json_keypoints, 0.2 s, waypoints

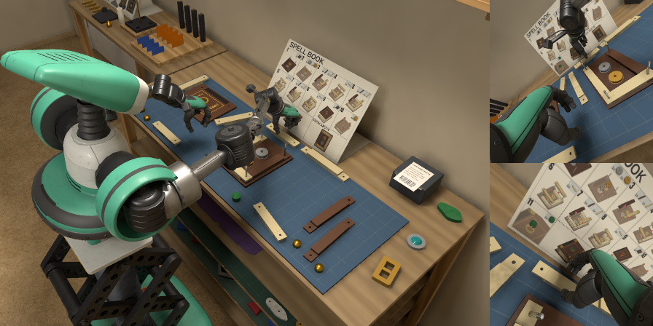R 706 15 54, 0 0 -100, 100 2 0, 36, tips 15 21 124, 24 72 125, 7 72 125, -10 40 66, -21 39 59. L 417 137 137, 0 0 -100, -100 -1 0, 36, tips 15 -21 124, 23 -72 125, 7 -73 125, -10 -41 66, -22 -39 59. Base. Camera -193 -859 1081, 46 56 -70, 77 -63 0
{"right": {"points": [705.8, 15.1, 173.7, 678.0, 14.5, 53.6, 733.9, 15.8, 53.7], "thumb": [14.7, 21.3, 124.2], "index": [23.9, 72.3, 125.5], "middle": [6.6, 72.2, 125.1], "ring": [-9.8, 39.9, 66.1], "little": [-20.9, 39.2, 59.3]}, "left": {"points": [416.8, 136.6, 256.6, 388.6, 136.6, 136.6, 444.9, 137.3, 136.6], "thumb": [14.6, -21.2, 124.3], "index": [23.4, -72.3, 125.0], "middle": [6.5, -72.7, 124.9], "ring": [-10.1, -40.5, 65.9], "little": [-21.7, -39.4, 59.5]}, "base": [0.0, 0.0, 0.000]}

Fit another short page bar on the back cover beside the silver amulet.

{"right": {"points": [705.4, 14.4, 165.2, 677.4, 13.8, 45.2, 733.7, 15.1, 45.3], "thumb": [14.8, 20.9, 124.2], "middle": [6.3, 71.9, 125.7], "ring": [-9.9, 39.9, 66.0], "little": [-20.6, 39.2, 59.2]}, "left": {"points": [416.8, 136.6, 256.6, 388.4, 136.6, 136.6, 445.0, 137.2, 136.6], "thumb": [14.7, -21.1, 124.3], "index": [23.4, -72.4, 125.0], "middle": [6.5, -72.5, 124.9], "ring": [-10.1, -40.5, 66.0], "little": [-21.4, -39.4, 59.6]}, "base": [0.0, -0.1, 0.000]}
